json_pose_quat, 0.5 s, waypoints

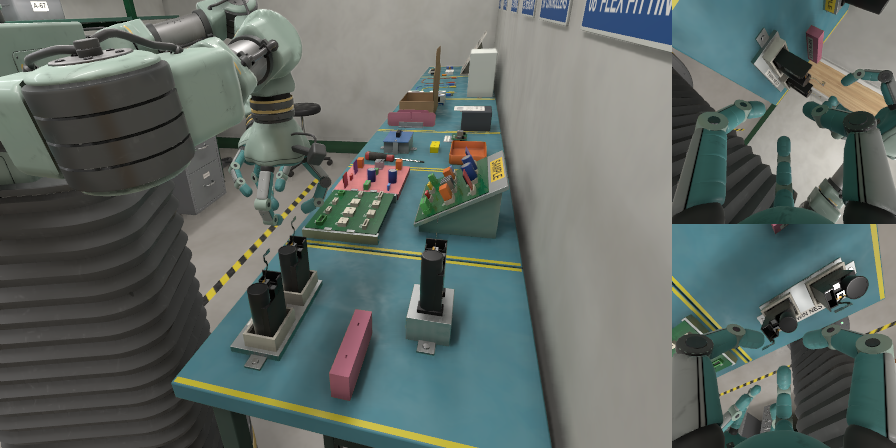R 454 -126 163, 0 0 -100, -99 -16 0, 47, tips 0 -32 134, 27 15 133, -27 16 134. L 406 9 148, 7 -83 -55, 85 -24 47, 49, tips 0 33 146, 28 -16 147, -28 -16 146. Camera 515 -701 438, 2 89 -46, 100 -6 -5
{"right": {"position": [0.454, -0.126, 0.163], "rotation": [0.000, -0.763, 0.646, -0.001], "gripper": 0.047, "thumb": [0.000, -0.032, 0.134], "index": [0.027, 0.015, 0.133], "middle": [-0.027, 0.016, 0.134]}, "left": {"position": [0.406, 0.009, 0.148], "rotation": [0.429, 0.759, 0.444, -0.206], "gripper": 0.049, "thumb": [0.000, 0.033, 0.146], "index": [0.028, -0.016, 0.147], "middle": [-0.028, -0.016, 0.146]}}

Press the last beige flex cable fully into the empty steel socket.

{"right": {"position": [0.448, -0.144, 0.182], "rotation": [0.000, -0.763, 0.647, 0.000], "gripper": 0.050, "thumb": [0.000, -0.033, 0.134], "index": [0.028, 0.016, 0.133], "middle": [-0.028, 0.016, 0.134]}, "left": {"position": [0.408, 0.014, 0.152], "rotation": [0.427, 0.760, 0.444, -0.206], "gripper": 0.050, "index": [0.029, -0.016, 0.147]}}
